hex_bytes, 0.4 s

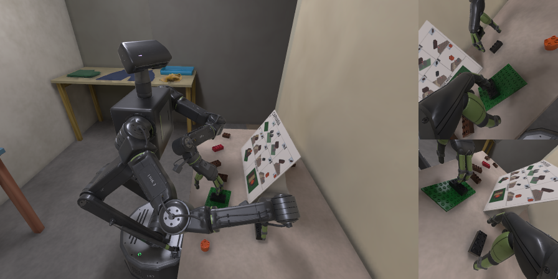R 201 622 461, -1 100 -1, 9 1 100, 94, tips 15 -8 124, 24 101 126, 6 101 126, -10 40 66, -21 39 60. L 8 626 620, 2 100 5, -96 1 27, 74, tips 15 -2 124, 24 -91 126, 7 -91 126, -10 -40 66, -21 -39 59. Base. Camera 680, 1 52 85, 100 -2 0

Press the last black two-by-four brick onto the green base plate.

7F67F38E980080080023A7FF85A80D7FF7BD8038007CF8008008008008008008008008008008008008003BC800800800800800800800800800800800800800800800800800800
